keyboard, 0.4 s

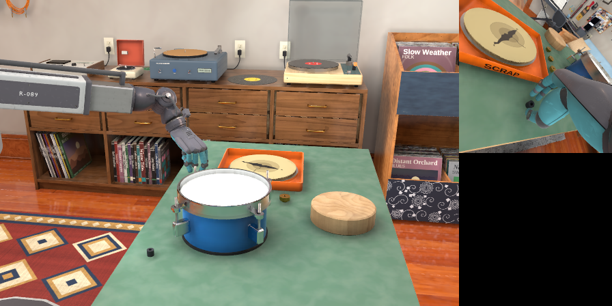R -104 566 1374, -1 100 0, 80 1 -60, 26, tips 15 27 122, 24 68 123, 6 68 123, -9 31 78, -19 32 70. Base. Camera 592, 0 35 94, 100 0 0

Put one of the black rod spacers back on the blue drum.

> f8 x1 thumb 0 3 0 index 1 -1 0 middle 0 -2 0
